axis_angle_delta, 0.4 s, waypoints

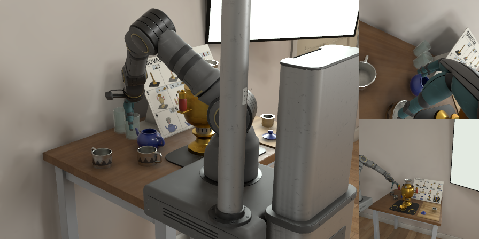R 560 -123 140, 0 0 -100, 78 -63 0, 79, tips 12 -7 104, 20 85 106, 6 86 106. Base. Camera -629 917 730, 64 -69 -35, -73 -68 -1

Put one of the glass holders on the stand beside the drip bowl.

position: -3.8 -2.9 -6.6; rotation: 0.01 0.00 -1.00 29.4; gripper: 7.9; thumb: 0.0 0.1 0.0; index: 0.0 0.1 0.0; middle: 0.0 0.0 0.0
base: 0.0 0.0 0.0
